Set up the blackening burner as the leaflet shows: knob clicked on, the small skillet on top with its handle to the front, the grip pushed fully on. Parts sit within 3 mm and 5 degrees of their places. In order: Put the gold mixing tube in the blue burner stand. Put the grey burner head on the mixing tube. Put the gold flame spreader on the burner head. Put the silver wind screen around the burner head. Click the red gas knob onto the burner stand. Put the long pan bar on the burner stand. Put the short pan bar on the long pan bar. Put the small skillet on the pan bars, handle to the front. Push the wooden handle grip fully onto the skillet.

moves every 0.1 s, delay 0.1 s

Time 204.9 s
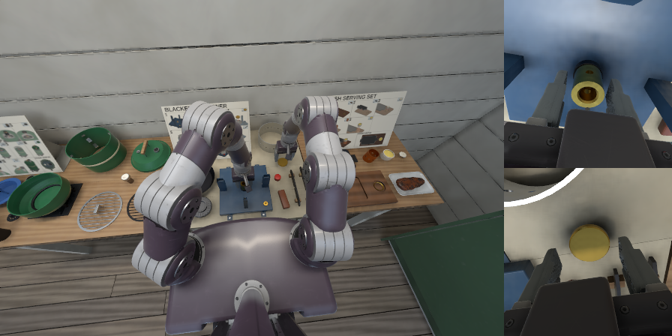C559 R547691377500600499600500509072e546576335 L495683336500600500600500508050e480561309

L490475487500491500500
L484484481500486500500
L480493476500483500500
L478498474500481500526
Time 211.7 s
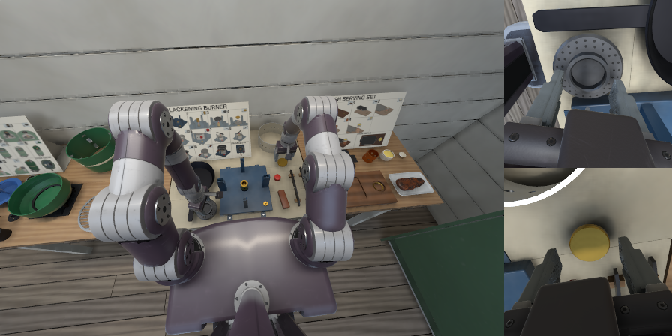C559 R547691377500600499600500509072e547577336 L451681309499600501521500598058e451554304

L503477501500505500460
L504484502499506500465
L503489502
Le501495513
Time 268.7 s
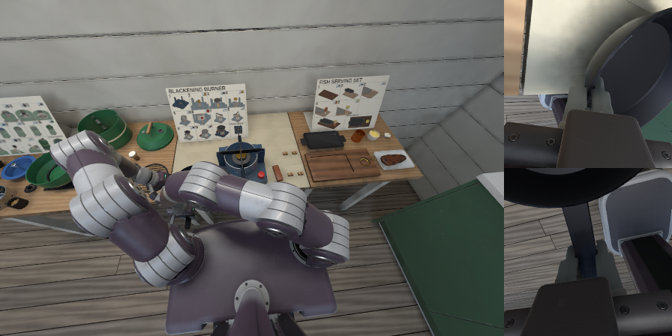C559 R435690300500600499600500503022e480581286 L414691335545589511586454521009e409578305

R502473499 L501470499
R505460500 L504456500
R509454502 L508451502
R515452506 L514449506
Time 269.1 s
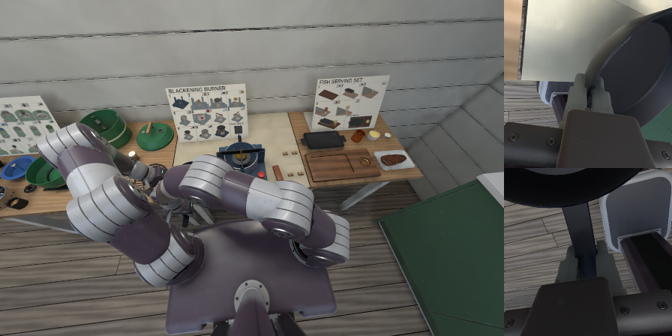C559 R436677301499600499600501503022e485570285 L415677336543590510587456521009e415566301

R523454511 L521452510
R531460516500499499500 L529458515
R538466520 L536464519501499497500
R543474522500499498500 L541471521
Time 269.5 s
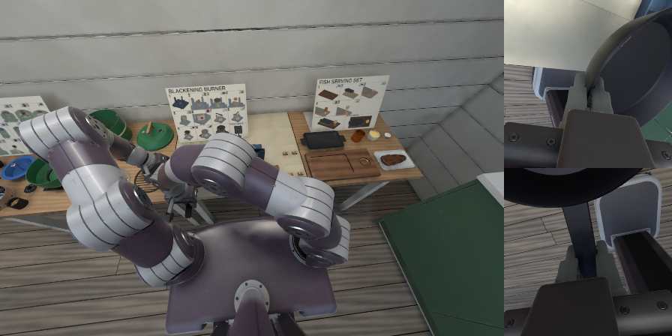C559 R447660307499600499600501504022e496556286 L425661342543590510587456522009e425555299

R546481524500499498500 L543478523502499497500
R548486525500499498500 L545483523502498497500
R548488526500499498500 L545485524
R548489525 L546485525
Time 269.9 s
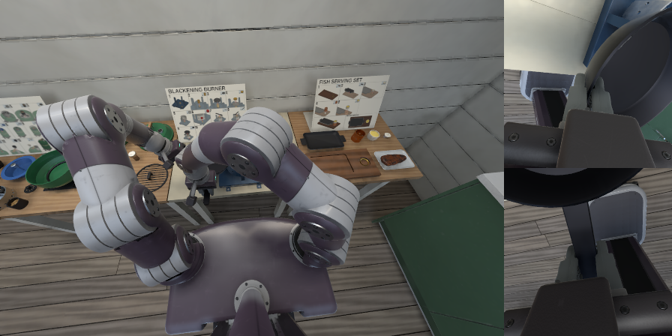C559 R465654317498600499600502507022e509548289 L443655351543590510587456524009e436551301

R548489525500499497500 L546486524502499497500
R548489525 L546486524
R547490525 L545487524502499497500
R543496523500499498500 L541492522
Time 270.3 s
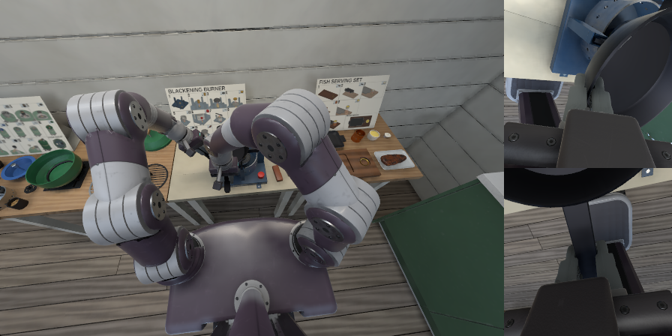C559 R484650327499600499600501508022e520543291 L461651361543590511586456526009e445551305

R536504519 L534500518502499497500
R522512512 L521508511
R510516505 L509512504
R503511500 L502507500
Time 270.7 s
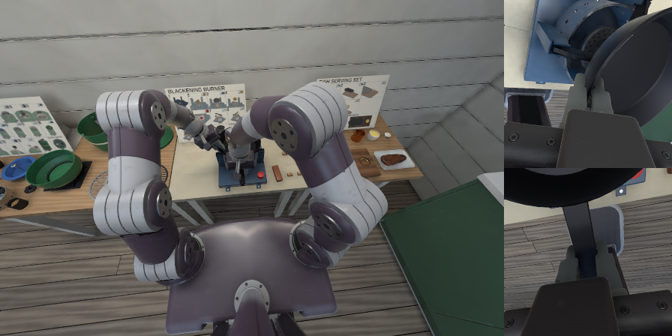C559 R494654333499600499600501509022e523544295 L471655366543590512586455526009e449555309

L500500499502500498500
hold
R501499499
R501500500
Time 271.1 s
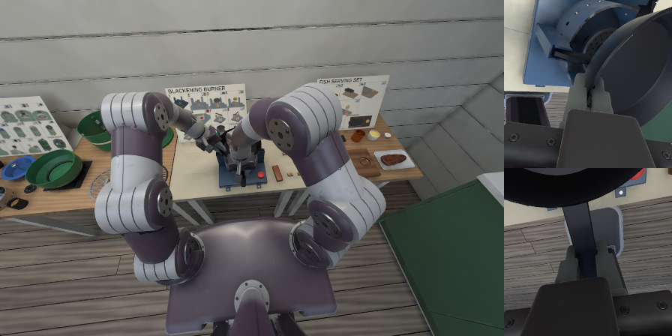C559 R494655333499600500600501509022e523545296 L471656366543589512585455526009e449556310

R500506500501501497500 L500502500503500497500
R500511500501501496500 L501508500504501495500
R500513499501501496500 L500510499
R500511499 L500507499
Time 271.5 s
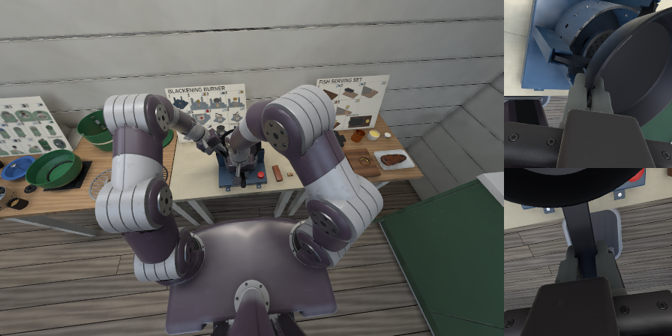C559 R494659333502600501600498508022e520547297 L471660367546588513584452525009e448558311

R501506499 L500503499
hold
R501501499
hold
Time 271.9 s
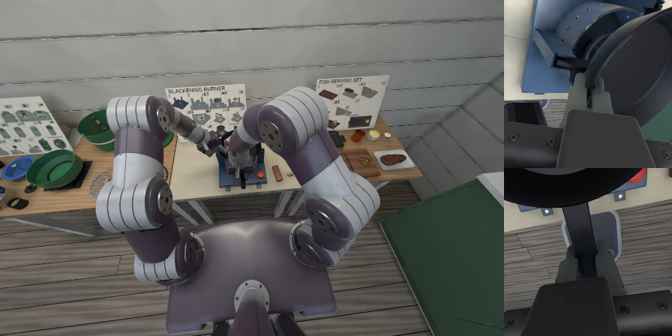C559 R494661333503600502600497508022e519548298 L471661367546588514584452524009e448559312

R501501499499500499522
hold
hold
hold
R500497499
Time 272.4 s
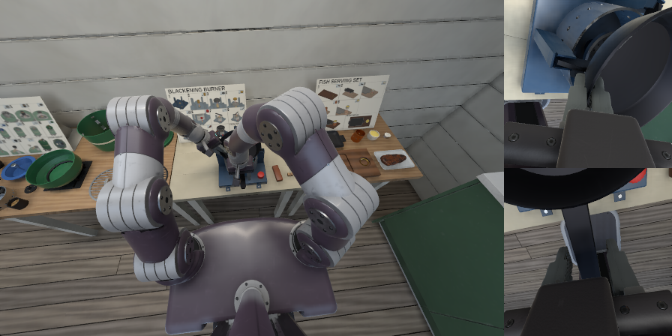C559 R494661333503600501600497509044e519548299 L471661367546588514584452524009e448559312

R500486499
R502475500
R511470506500499500500
R522473515500498501507
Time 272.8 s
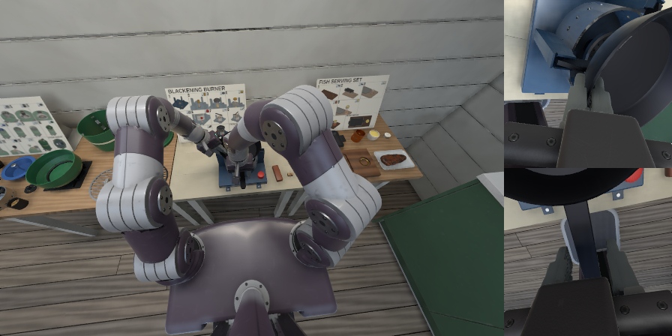C559 R495655334503600501600497509044e523544296 L471661367546588514584452524009e448559312

R532484523500497501500
R539495529499497500500
R542501531499497500500
R543502532500496500500
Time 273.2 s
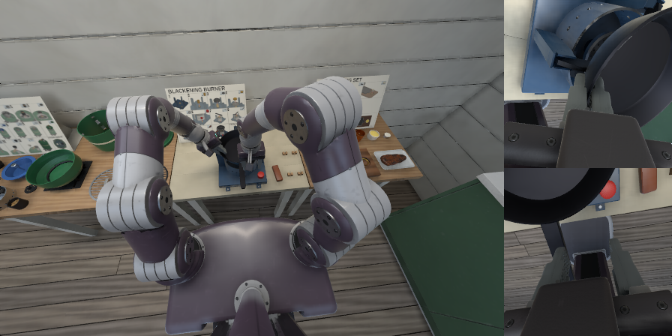C559 R508649344502600500599498513051e531543299 L471661367546588514584452524009e448559312

R543504532501496500500
R542508531501496500500
R539517529500495500500
R536526527500495500500
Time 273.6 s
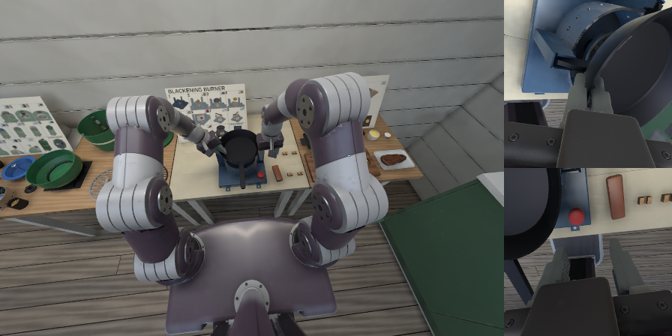C559 R526652356500600500598500518051e538547308 L471661367546588514584452524009e448559312

R529537521
R521544515
R512550509
R506552504
